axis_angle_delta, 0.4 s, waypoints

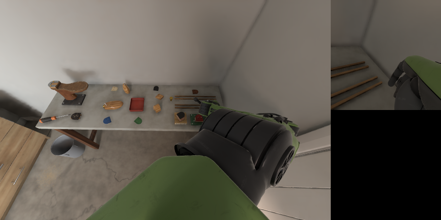R 250 -551 119, 16 -15 -98, -16 -98 13, 37, tips 15 11 113, 15 83 114, 6 43 74, -10 40 66. Base. Camera 95 -44 829, 41 -33 -85, -63 -77 0

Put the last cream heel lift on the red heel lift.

position: 0.6 0.0 -0.1; rotation: -0.09 1.00 0.01 0.7; gripper: 3.8; thumb: -0.1 0.0 0.0; index: 0.0 -0.1 0.0; middle: 0.0 0.1 -0.1; ring: 0.0 0.0 0.0
base: 7.6 0.5 8.3
